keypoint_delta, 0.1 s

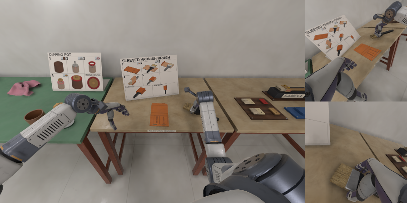R 285 565 600, -15 98 15, 61 -3 79, 78, tips 15 3 124, 21 96 127, 4 95 125, -13 93 121, -27 86 110. L -162 472 411, 31 94 -11, -43 3 -90, 88, tips 15 4 124, 21 -99 126, 4 -98 125, -12 -99 122, -28 -99 105. Camera 585, 0 64 76, 100 0 0

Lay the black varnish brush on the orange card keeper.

R500501500503501503497501496t500505500i500508498m500495500r500494500l499500499 L500500500502500504498500496t500500500i500500501m500500500r500500500l500501500
